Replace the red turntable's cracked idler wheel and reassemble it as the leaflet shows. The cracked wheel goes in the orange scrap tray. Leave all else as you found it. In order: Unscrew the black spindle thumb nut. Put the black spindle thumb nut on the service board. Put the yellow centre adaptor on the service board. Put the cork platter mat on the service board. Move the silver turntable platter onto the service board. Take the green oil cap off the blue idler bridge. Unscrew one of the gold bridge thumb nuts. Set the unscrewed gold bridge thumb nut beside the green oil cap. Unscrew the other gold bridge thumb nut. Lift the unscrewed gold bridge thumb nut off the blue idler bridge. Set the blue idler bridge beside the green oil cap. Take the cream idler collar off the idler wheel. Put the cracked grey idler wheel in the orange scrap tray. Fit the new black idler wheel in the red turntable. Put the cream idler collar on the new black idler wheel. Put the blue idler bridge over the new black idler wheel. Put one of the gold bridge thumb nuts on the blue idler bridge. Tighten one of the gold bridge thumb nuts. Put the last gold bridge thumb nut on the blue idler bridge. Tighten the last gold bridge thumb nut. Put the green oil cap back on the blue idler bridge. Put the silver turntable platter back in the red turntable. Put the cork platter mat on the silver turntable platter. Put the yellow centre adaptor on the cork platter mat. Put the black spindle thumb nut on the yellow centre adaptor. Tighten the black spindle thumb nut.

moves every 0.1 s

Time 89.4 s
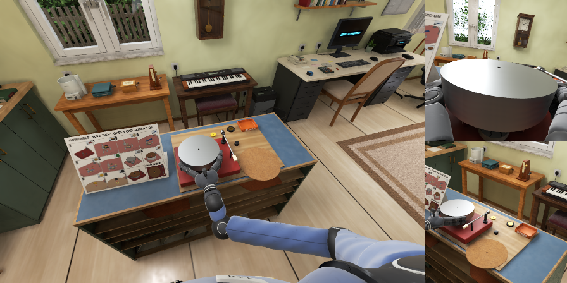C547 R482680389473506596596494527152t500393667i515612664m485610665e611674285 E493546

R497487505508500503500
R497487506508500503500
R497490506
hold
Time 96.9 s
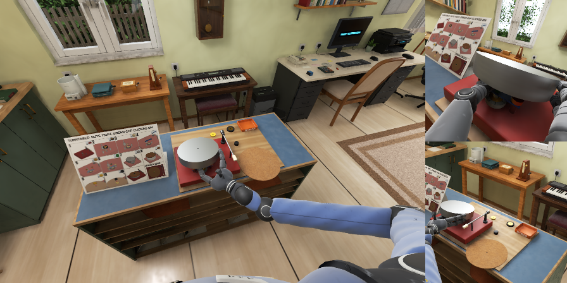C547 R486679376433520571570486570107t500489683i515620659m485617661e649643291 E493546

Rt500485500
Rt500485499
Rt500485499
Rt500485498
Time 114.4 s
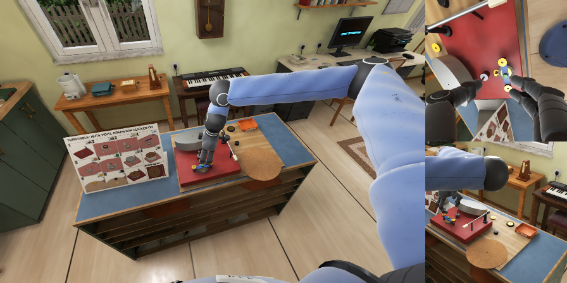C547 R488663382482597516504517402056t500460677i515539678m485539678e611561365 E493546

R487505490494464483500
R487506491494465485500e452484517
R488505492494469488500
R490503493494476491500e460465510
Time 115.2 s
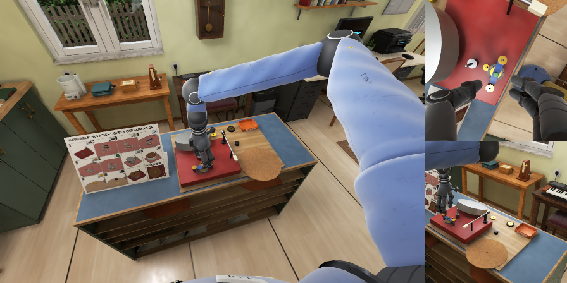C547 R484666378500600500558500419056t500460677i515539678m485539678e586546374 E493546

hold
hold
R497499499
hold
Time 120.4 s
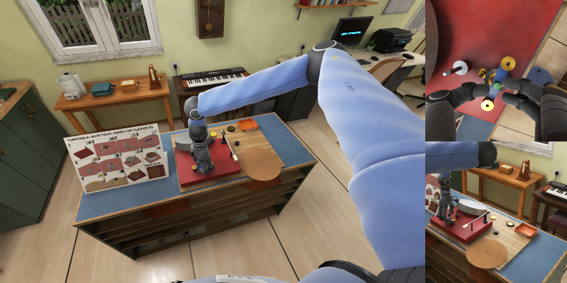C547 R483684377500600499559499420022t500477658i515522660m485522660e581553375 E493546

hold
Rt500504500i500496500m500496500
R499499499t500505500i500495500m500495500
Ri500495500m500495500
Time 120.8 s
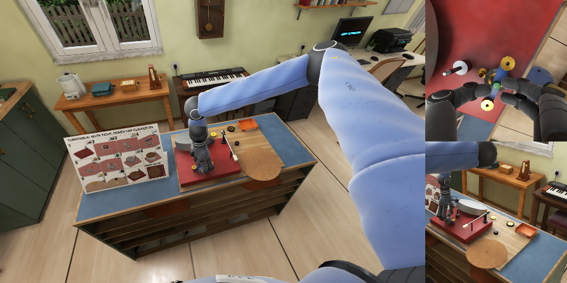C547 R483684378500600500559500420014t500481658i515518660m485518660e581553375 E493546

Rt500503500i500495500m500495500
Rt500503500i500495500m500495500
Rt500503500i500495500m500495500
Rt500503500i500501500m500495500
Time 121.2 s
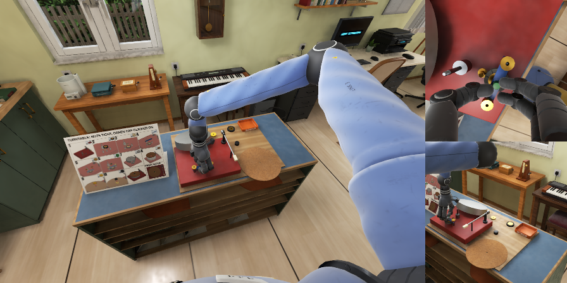C547 R483684377500600500559500420007t500484659i515514661m485512660e581553375 E493546

Rt500499500m500495500
Ri500501499m500495500
Rt500505497i500493497m500497498
Rt500511494i500489495m500494495
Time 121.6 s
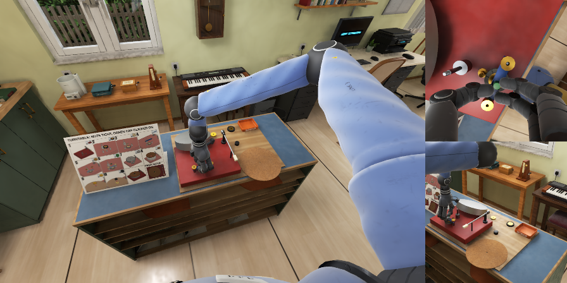C547 R483684378500600500559500420002t500486657i515514660m485507659e581553375 E493546

Rt500515491i500486493m500491493
Rt500510494i500489495m500495497
Rt500509495i500488495m500498500
Rt500510494i500487494
Rt500511494i500486494m500498500
Rt500513493i500485493m500497499
Rt500514491i500484492m500496498
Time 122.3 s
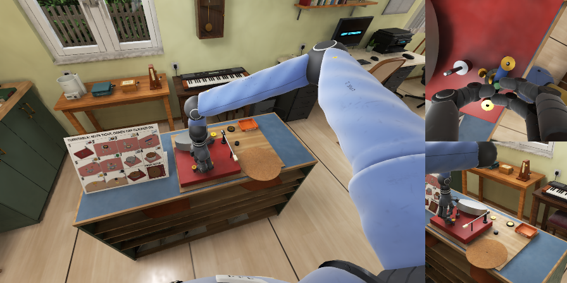C547 R483684378500600500559500420000t500487658i515515661m485501656e581553375 E493546

Rt500515490i500483490
Rt500516490i500481490m500495497
R499498498
R499497498
R499496498
R499495498
R499495498
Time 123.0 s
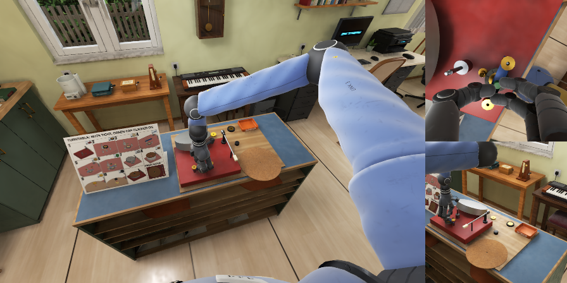C547 R483683377500600499559500420000t500488659i515515662m485500656e581552374 E493546

Rt500517489i500480489m500494497
hold
hold
R499495498t500514491i500482490m500497498
R499492498t500511493i500484492m500499499
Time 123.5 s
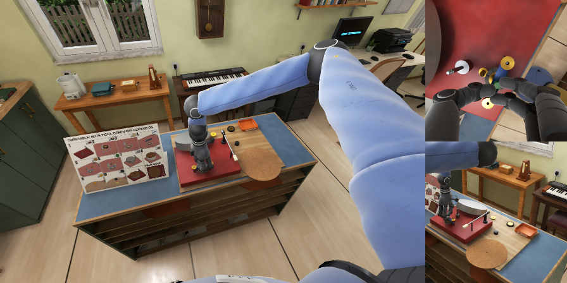C547 R483682377500600500559500420000t500488659i515515662m485499656e581552374 E493546

R499491498t500510494i500486493m500501500
R499491499t500508495i500487493
R499491499m500501500
R499492499t500507496i500488494m500501501
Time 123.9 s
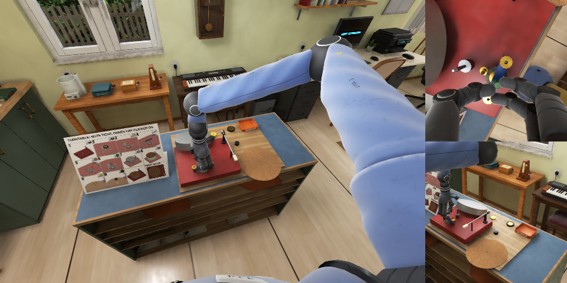C547 R483679378500600500559500420000t500487659i515515662m485501657e582549374 E493546

Rm500501501
Rt500506496m500501501
Ri500489494
hold
R501497500t500506497
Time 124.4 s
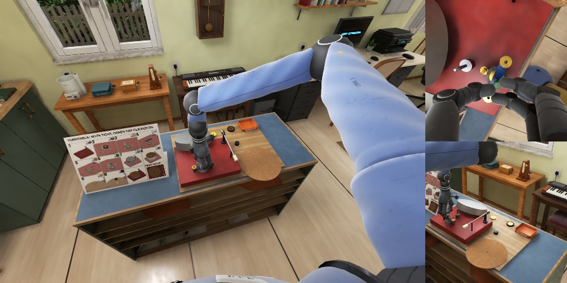C547 R483678378500600500559500420000t500487659i515515662m485502657e582549374 E493546

R513492504m500501501e514492497
R527487508
R541481513
R548479515
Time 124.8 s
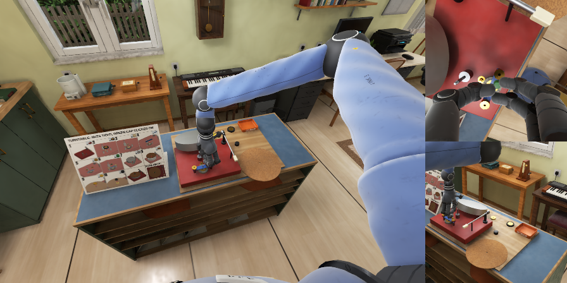C547 R494674381500600500559500420000t500487660i515514662m485502658e593545372 E493546

R551477516
R548483516e543488483
R532510510e526504490
R512539503e505524500
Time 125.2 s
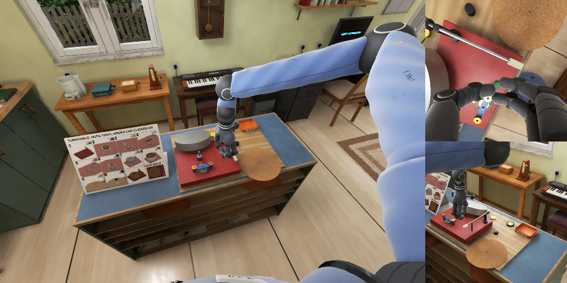C547 R512670388499600500559500420000t500487660i515514662m485502658e609541366 E493546

R501552500e494533505
R498547500
R499533499
R500519498
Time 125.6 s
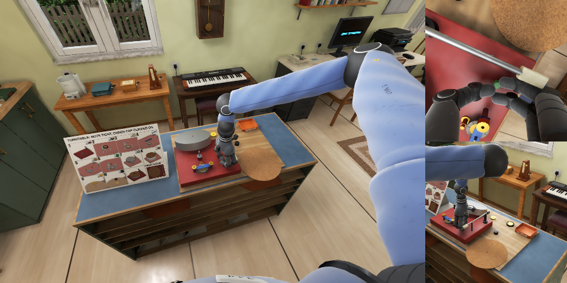C547 R513688388500600499559499420000t500487660i515514662m485502658e606553367 E493546

R501507498
hold
hold
hold
hold
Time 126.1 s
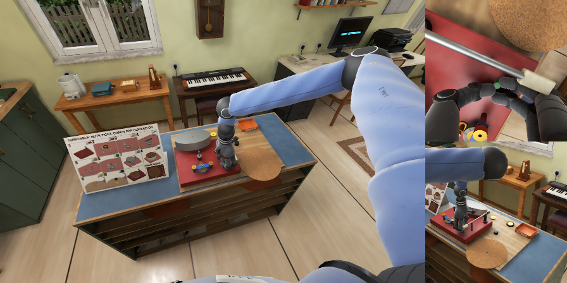C547 R513691388501600500559500419000t500487660i515514662m485502658e606554367 E493546

R499500499
R499501499
R499501499
R499501499
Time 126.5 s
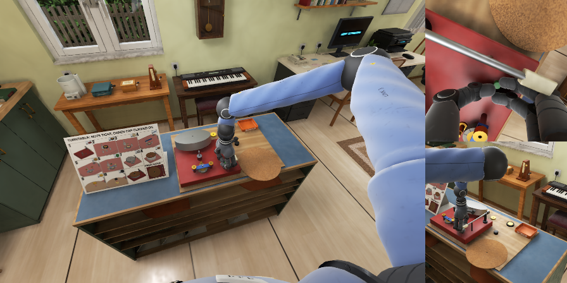C547 R513692388500600500559500419000t500487660i515515662m485502658e606554367 E493546

R499499499
hold
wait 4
Rt500503498i500494497
Rt500501500i500499500
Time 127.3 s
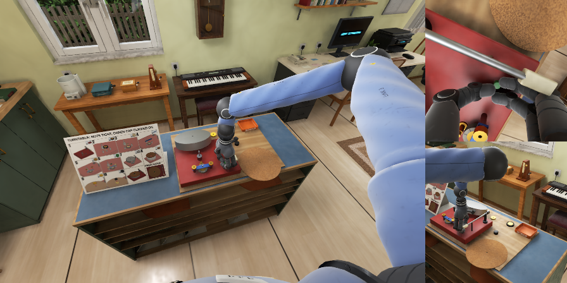C547 R513692388500600500559500419000t500487660i515514662m485502658e606554367 E493546

Rt500498500i500502500m500502500
Rt500497500i500503500m500503500
Rt500496500i500504500m500505500
Rt500492500i500507499m500513501
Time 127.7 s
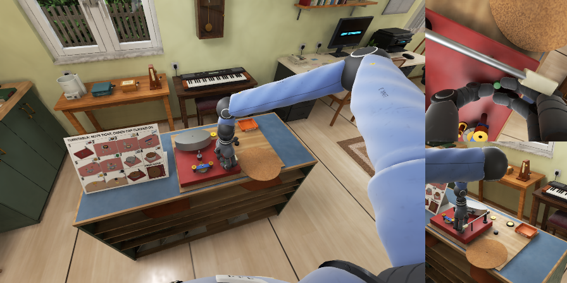C547 R513692388500600500559500419004t500484660i515517662m485505658e606555367 E493546

Rt500486500i500515498m500520502
Rt500490499i500515497m500517501
Ri500511498m500511501
Ri500500499
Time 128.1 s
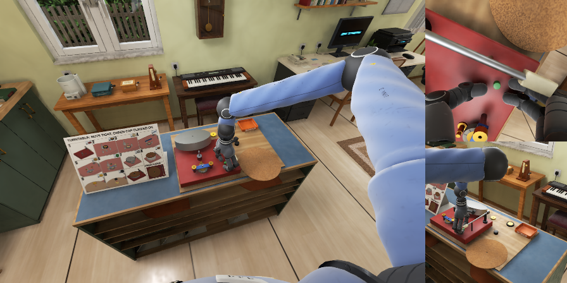C547 R513692388500600500559500419033t500472659i515532659m485524660e606555367 E493546

Ri500495501
Ri500494501
R499493499
R499483499
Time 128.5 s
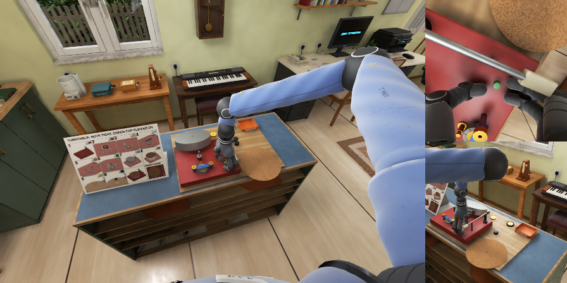C547 R513691388500600500559500420032t500472659i515527660m485526660e606554367 E493546

R499469499500506500500
R499454499500517500500
R498450499500526500500e509477495
R497455498500532499500
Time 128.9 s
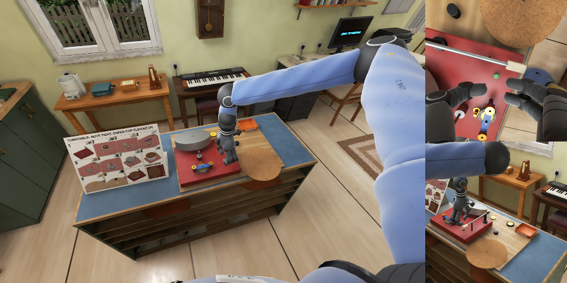C547 R513675388499600500541500409032t500472659i515527660m485526660e610546365 E493546

R494469497500537499500
R492488497500540500500e496495501
R491501497500543500500e489493504
R491503497500543500500e490499504
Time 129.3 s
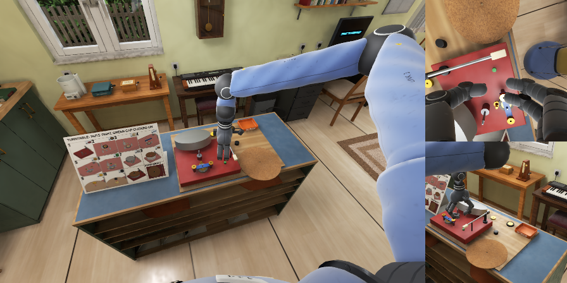C547 R511668387500600500485500401032t500472659i515527660m485526660e608541366 E493546

R490503496500543500500e495508503
R491505495500543500500e496515503
R491503496500543500500e497514502
R491502496500543500500e493499503
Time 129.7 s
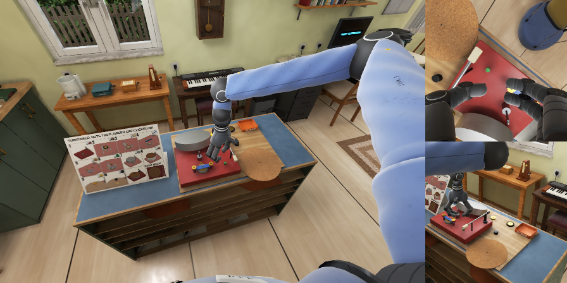C547 R507670386500600500429500430032t500472659i515527660m485526660e606545367 E493546

R490504495500543500500e492497503
R490500497501543500500e493501503
R491505495500543500500e497514502
R491503497500543500500e498516502
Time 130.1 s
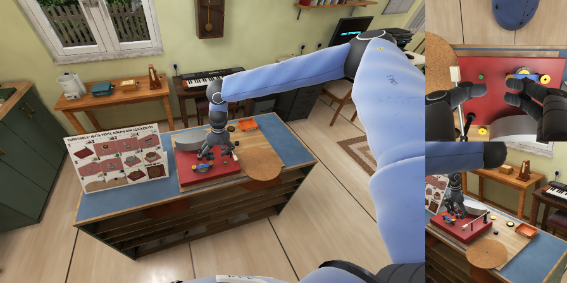C547 R503671385500600500401500486032t500472659i515527660m485526660e602545368 E493546

R492505496500543500500e495511503
R490503496501543500500e491496503
R490503496501542500500e491497503
R490504495500543500500e496509502
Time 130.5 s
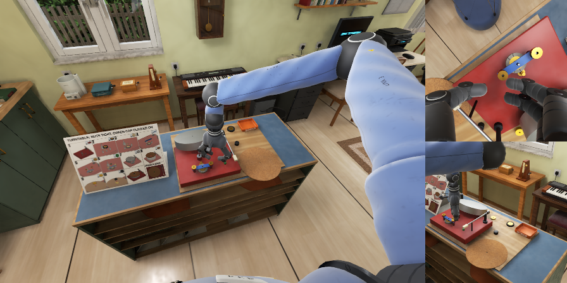C547 R500674384500600500408500539032t500472659i515527660m485526660e598547370 E493546

R491501497500543501500e499512501
R492505496500542500500e498516501
R492503496501540500500e497516501
R492503496501534500500e498514502
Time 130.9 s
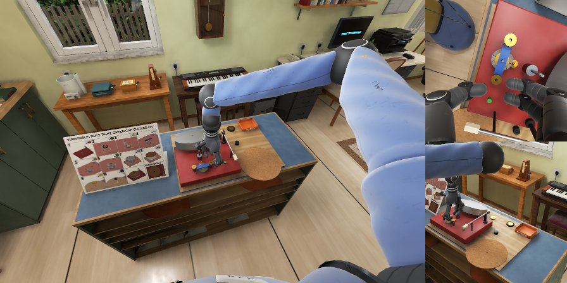C547 R497675382500600500455500589032t500472659i515527660m485526660e597551371 E493546

R494499498501523500500
R497500498500511500500
R499500498
R499498499
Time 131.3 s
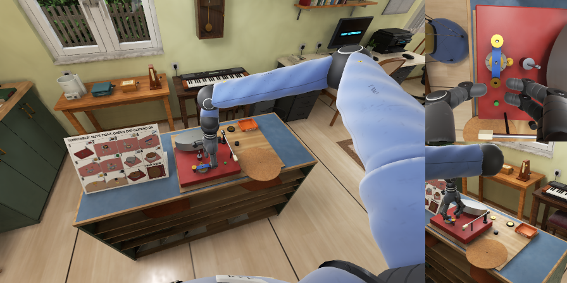C547 R495676382500600500475500597032t500472659i515527660m485526660e596555371 E493546

hold
R499504499500500501500
R500513498501500503500
R502519498501500504500
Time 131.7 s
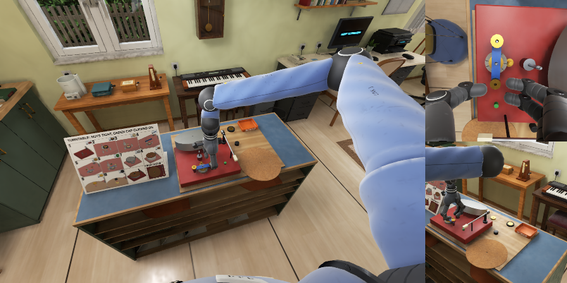C547 R495679382498600500475499597032t500472659i515527660m485526660e598557370 E493546

R501518498
R500512499
hold
hold
